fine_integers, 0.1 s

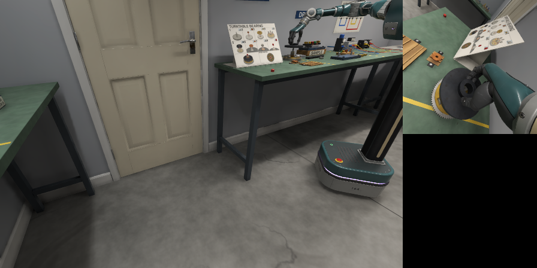R 530 -365 975, 2 2 -100, 76 65 3, 46, tips 15 16 124, 24 77 125, 6 77 126, -10 43 56, -22 42 51. Base. Camera 701 1440 1100, 29 -82 -50, -95 -32 -2
53024,-36548,97514,13114,28421,406,4581,1532,1620,12439,2418,7693,12542,632,7709,12552,-1006,4319,5573,-2209,4237,5078,0,0,0

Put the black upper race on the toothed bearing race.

53056,-36576,95819,13108,28423,411,3078,1905,5872,11025,2193,5540,12031,579,5499,11800,-1035,4257,5598,-2158,4193,5109,9,17,0
